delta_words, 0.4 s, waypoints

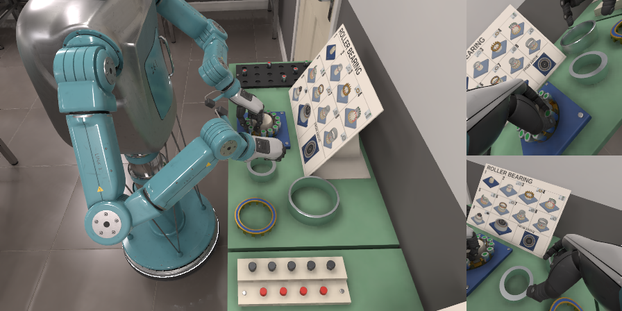R 59 662 583, 0 91 42, 100 0 1, 42, tips 15 7 124, 15 86 125, 7 44 74. L 30 735 777, 2 100 -1, -99 2 15, 6, tips 16 -32 124, 15 -61 125, 7 -45 62. Base. Camera 1637, -3 75 67, 100 4 0

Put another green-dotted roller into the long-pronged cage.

R left 1 near 1 tipaway 0 close 1t500500500i500500500m500500499 L right 0 open 8t500505500i499495500m500500500 B500499500
